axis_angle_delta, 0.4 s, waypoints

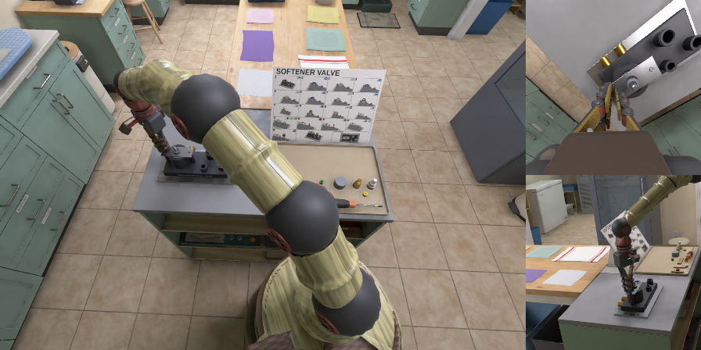R 693 330 122, -1 0 -100, -83 -57 1, 7. Camera 44 173 861, 49 -17 -86, -32 -95 0

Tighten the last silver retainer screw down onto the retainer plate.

position: 0.0 0.1 0.1; rotation: -0.71 0.65 -0.29 0.1; gripper: 2.2
